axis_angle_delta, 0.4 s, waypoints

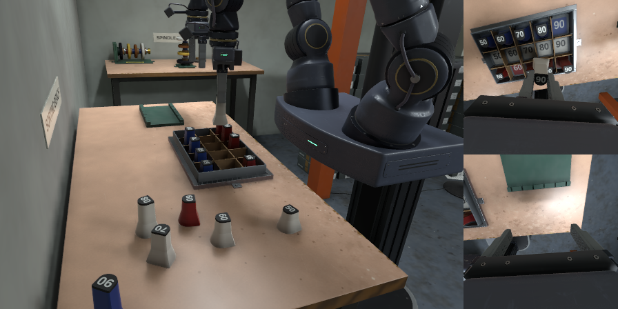R 341 -401 182, 0 0 -100, -1 -100 0, 110. L 367 -80 149, 0 0 -100, -28 -96 0, 23. Base. Camera 644 700 364, -34 -85 -41, -93 35 5

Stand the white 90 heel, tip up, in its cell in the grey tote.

right position: 0.0 0.0 0.0; rotation: -0.06 0.84 -0.55 0.3
left position: 2.1 -6.5 -3.7; rotation: -0.01 -0.01 1.00 15.3; gripper: 0.0
base: 0.0 0.0 0.0
